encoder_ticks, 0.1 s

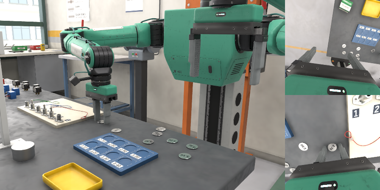R joints 85 33 -94 107 84 -84 74, 540 -106 12, 0 0 -100, 0 -100 0, 40. L joints 84 51 -60 94 88 -115 42, 602 344 223, 0 0 -100, 0 -100 0, 110. Torso joints 584. Camera 1060 563 298, -71 -66 -23, -68 73 1
3014,2429,973,3261,3001,1089,2885,40,3003,2629,1365,3120,3046,735,2522,110,584

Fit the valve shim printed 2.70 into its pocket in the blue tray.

3014,2429,973,3261,3001,1089,2885,16,3003,2629,1365,3120,3046,735,2522,110,584
